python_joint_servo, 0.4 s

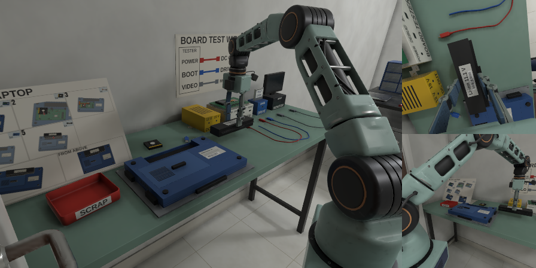R joints 49 44 5 63 -3 73 -114, 461 -445 83, 0 0 -100, -94 34 0, 50. Torso joints 231. Base. Camera 122 442 440, 44 -80 -42, -87 -49 3
arm.servo_j([0.847, 0.775, 0.085, 1.095, -0.060, 1.277, -1.993])
arm.gripper.move(0.050)
torso.move(0.231)
base.move(0.000, 0.000, 0.000)

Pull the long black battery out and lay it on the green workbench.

arm.servo_j([0.864, 0.823, 0.080, 1.123, -0.066, 1.196, -2.009])
arm.gripper.move(0.040)
